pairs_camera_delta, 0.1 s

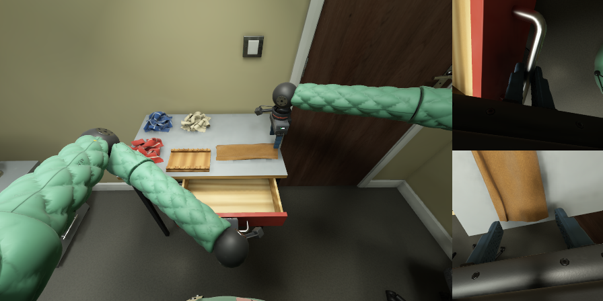R 208 -50 803, 0 69 73, -2 -73 69, 75. L 14 292 669, 0 23 97, 2 97 -23, 12. Base. Head 0 46. Camera 1418, 0 -69 -72

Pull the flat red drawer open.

R: position x=+0 y=+0 z=+0 | L: position x=-1 y=+4 z=-3 rotation rx=-0.2 ry=+0.2 rz=+0.8 grip=-11 | base forward=+0 left=+0 turn_left=+0.0
